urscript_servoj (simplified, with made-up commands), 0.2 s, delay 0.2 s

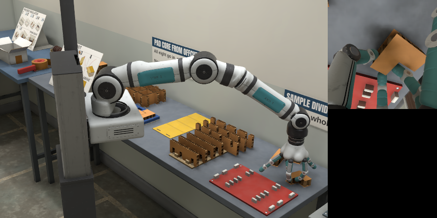R joints 20 71 52 0 56 79, 727 -242 31, 0 0 -100, -15 -99 0, 33, tips 0 -24 147, 108 -35 133, 15 20 147, -15 19 146, -111 -36 130. Torso joints 752. Base. Camera -148 -1513 976, 24 88 -41, 96 -27 0
servoj([0.3495, 1.2452, 0.9086, 0.0006, 0.9810, 1.3765])
rq_move(202)
set_thumb([0.000, -0.024, 0.147])
set_index([0.108, -0.035, 0.133])
set_middle([0.015, 0.020, 0.147])
set_ring([-0.015, 0.019, 0.146])
set_little([-0.111, -0.036, 0.130])
set_torso([0.752])
set_base([0.000, 0.000, 0.0000])

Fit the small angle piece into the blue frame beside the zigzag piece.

servoj([0.3493, 1.2313, 0.9169, 0.0005, 0.9862, 1.3765])
rq_move(208)
set_thumb([0.000, -0.022, 0.145])
set_index([0.111, -0.036, 0.132])
set_middle([0.014, 0.018, 0.145])
set_ring([-0.014, 0.019, 0.146])
set_little([-0.109, -0.036, 0.132])
